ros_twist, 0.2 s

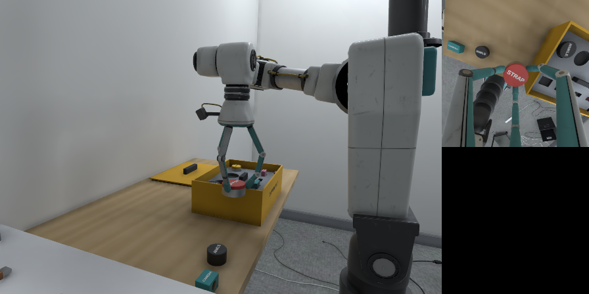R 317 -46 130, 0 0 -100, -6 -100 0, 52, tips 0 -31 199, 29 17 200, -28 16 199. Base. Camera 78 539 343, 42 -89 -19, -90 -43 2

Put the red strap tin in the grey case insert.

twist: {linear: {x: 0.110, y: -0.233, z: 0.021}, angular: {x: -0.02, y: -0.02, z: -0.48}}
gripper: {position: 0.037}
thumb: {thumb_x: 0.000, thumb_y: 0.000, thumb_z: 0.000}
index: {index_x: 0.000, index_y: 0.000, index_z: 0.000}
middle: {middle_x: 0.000, middle_y: 0.000, middle_z: 0.000}
cmd_vel: {linear: {x: 0.000, y: 0.000}, angular: {z: 0.00}}
